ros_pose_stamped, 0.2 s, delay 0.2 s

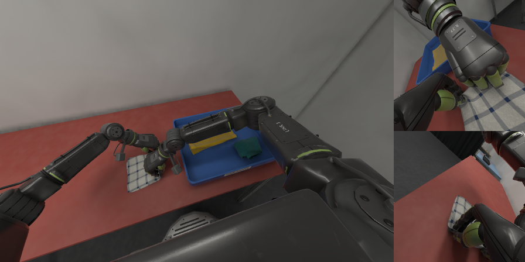R 364 76 21, 0 0 -100, 0 100 0, 0, tips 14 35 125, 23 51 126, 5 51 125, -13 49 123, -28 48 110. L 468 84 20, 0 1 -100, -1 100 1, 0, tips 17 -46 125, 20 -60 125, 4 -56 126, -13 -50 122, -28 -53 109. Base. Camera 96 -21 608, 59 -19 -78, -30 -96 0
right_pose: {position: {x: 0.3644, y: 0.0757, z: 0.0210}, orientation: {x: 0.002, y: -1.000, z: -0.002, w: 0.001}}
right_gripper: {position: 0.0004}
right_thumb: {thumb_x: 0.0143, thumb_y: 0.0354, thumb_z: 0.1246}
right_index: {index_x: 0.0227, index_y: 0.0506, index_z: 0.1256}
right_middle: {middle_x: 0.0046, middle_y: 0.0511, middle_z: 0.1254}
right_ring: {ring_x: -0.0133, ring_y: 0.0492, ring_z: 0.1226}
right_little: {little_x: -0.0279, little_y: 0.0484, little_z: 0.1096}
left_pose: {position: {x: 0.4680, y: 0.0837, z: 0.0201}, orientation: {x: 0.006, y: -1.000, z: -0.007, w: 0.001}}
left_gripper: {position: 0.0000}
left_thumb: {thumb_x: 0.0168, thumb_y: -0.0457, thumb_z: 0.1245}
left_index: {index_x: 0.0202, index_y: -0.0601, index_z: 0.1255}
left_middle: {middle_x: 0.0039, middle_y: -0.0562, middle_z: 0.1263}
left_ring: {ring_x: -0.0127, ring_y: -0.0505, ring_z: 0.1218}
left_little: {little_x: -0.0280, little_y: -0.0534, little_z: 0.1094}
base: {forward: 0.0000, left: 0.0000, turn_left: 0.000}

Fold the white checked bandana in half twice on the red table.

right_pose: {position: {x: 0.3640, y: 0.0716, z: 0.0211}, orientation: {x: 0.002, y: -1.000, z: -0.002, w: 0.001}}
right_gripper: {position: 0.0000}
right_thumb: {thumb_x: 0.0174, thumb_y: 0.0582, thumb_z: 0.1159}
right_index: {index_x: 0.0202, index_y: 0.0394, index_z: 0.1206}
right_middle: {middle_x: 0.0049, middle_y: 0.0462, middle_z: 0.1226}
right_ring: {ring_x: -0.0125, ring_y: 0.0476, ring_z: 0.1216}
right_little: {little_x: -0.0278, little_y: 0.0484, little_z: 0.1096}
left_pose: {position: {x: 0.4684, y: 0.0839, z: 0.0199}, orientation: {x: 0.006, y: -1.000, z: -0.007, w: 0.001}}
left_gripper: {position: 0.0005}
left_thumb: {thumb_x: 0.0174, thumb_y: -0.0661, thumb_z: 0.1155}
left_index: {index_x: 0.0200, index_y: -0.0484, index_z: 0.1214}
left_middle: {middle_x: 0.0046, middle_y: -0.0486, middle_z: 0.1228}
left_ring: {ring_x: -0.0127, ring_y: -0.0511, ring_z: 0.1218}
left_little: {little_x: -0.0279, little_y: -0.0533, little_z: 0.1094}
base: {forward: 0.0001, left: 0.0000, turn_left: 0.000}
